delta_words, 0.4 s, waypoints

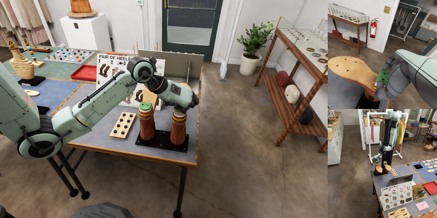R 72 472 569, 8 94 34, 98 -1 -19, 27, tips 22 25 130, 23 87 131, 8 54 76, -13 52 67. Base. Camera 714, 0 65 76, 100 -1 0

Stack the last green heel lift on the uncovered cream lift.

R right 1 down 9 tipaway 0 close 15t500507498i501490496m500500501r500500500 B500500500
